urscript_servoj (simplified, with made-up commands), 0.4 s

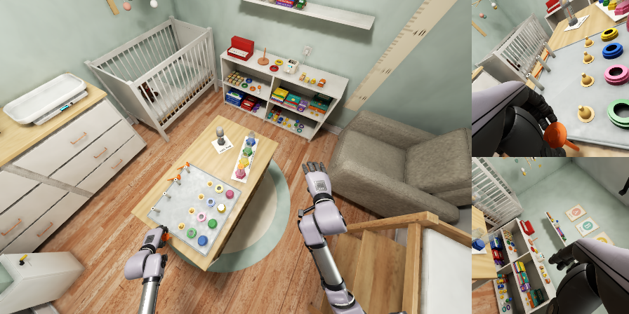R joints -25 12 128 -25 -43 17, 408 -369 1163, 42 -38 -82, 89 2 45, 96, tips 15 -12 123, 26 105 124, 5 106 125, -16 106 122, -40 102 103. L joints -23 13 96 14 -35 -2, 326 341 889, 0 0 -100, -100 4 0, 34, tips 15 -21 124, 23 -70 125, 5 -69 125, -11 -41 61, -27 -38 55. Torso joints 784. Base. Camera 224 -13 1800, 48 -9 -87, -19 -98 0
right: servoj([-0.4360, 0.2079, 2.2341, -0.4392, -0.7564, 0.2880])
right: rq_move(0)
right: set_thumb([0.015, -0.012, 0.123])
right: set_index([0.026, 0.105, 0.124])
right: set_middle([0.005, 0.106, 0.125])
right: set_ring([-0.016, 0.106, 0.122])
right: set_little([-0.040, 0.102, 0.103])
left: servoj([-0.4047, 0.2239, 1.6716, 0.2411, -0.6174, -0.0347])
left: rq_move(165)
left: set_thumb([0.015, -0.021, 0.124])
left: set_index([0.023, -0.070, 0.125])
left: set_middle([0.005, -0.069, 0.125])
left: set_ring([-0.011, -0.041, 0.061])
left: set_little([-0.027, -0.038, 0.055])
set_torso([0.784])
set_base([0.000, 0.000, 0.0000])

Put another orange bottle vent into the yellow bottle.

left: servoj([-0.4889, 0.3036, 1.9569, 0.2145, -0.8081, 0.0961])
left: rq_move(205)
left: set_thumb([0.015, -0.026, 0.124])
left: set_index([0.023, -0.069, 0.125])
left: set_middle([0.005, -0.067, 0.125])
left: set_little([-0.027, -0.039, 0.055])
set_base([0.000, 0.000, -0.0001])
